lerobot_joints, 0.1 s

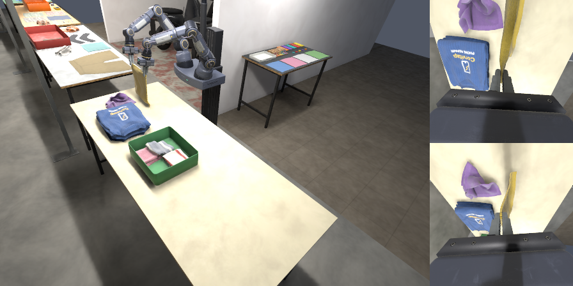R joints -8 35 0 79 -1 55 94, 580 -114 280, 19 34 -92, -98 0 -20, 4. L joints -12 39 7 77 -31 62 -60, 580 111 276, 20 0 -98, -98 0 -20, 4. Torso joints 575. Base. Camera 1264 1683 1045, -52 -56 -64, -77 63 8
{"right_j1.pos": -7.8, "right_j2.pos": 35.3, "right_j3.pos": 0.0, "right_j4.pos": 79.0, "right_j5.pos": -1.2, "right_j6.pos": 54.8, "right_j7.pos": 94.4, "right_grip.pos": 4, "left_j1.pos": -12.2, "left_j2.pos": 38.9, "left_j3.pos": 7.4, "left_j4.pos": 77.0, "left_j5.pos": -30.9, "left_j6.pos": 62.2, "left_j7.pos": -60.4, "left_grip.pos": 4, "t1.pos": 575.3, "forward.pos": 0.0, "left.pos": 0.0, "turn_left.pos": 0.0}

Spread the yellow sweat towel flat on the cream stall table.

{"right_j1.pos": -7.4, "right_j2.pos": 34.6, "right_j3.pos": -0.4, "right_j4.pos": 84.8, "right_j5.pos": -1.3, "right_j6.pos": 49.2, "right_j7.pos": 93.9, "right_grip.pos": 6, "left_j1.pos": -12.0, "left_j2.pos": 38.5, "left_j3.pos": 6.6, "left_j4.pos": 82.4, "left_j5.pos": -32.0, "left_j6.pos": 57.2, "left_j7.pos": -58.2, "left_grip.pos": 0, "t1.pos": 575.5, "forward.pos": 0.0, "left.pos": -0.1, "turn_left.pos": 0.0}
